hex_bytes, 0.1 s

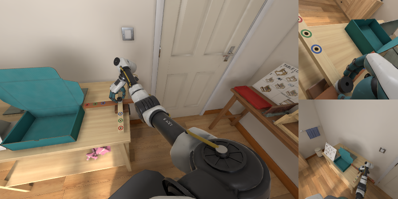R -182 517 523, 0 100 0, -80 0 -60, 39, tips 15 20 124, 23 74 126, 6 74 125, -10 40 66, -22 39 59. Base. Head -40 42. Camera 622, 2 70 71, 100 -4 0

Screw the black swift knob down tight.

8087FF7FB80080080097F800800800800800800800800800800800800800800800800800800800800
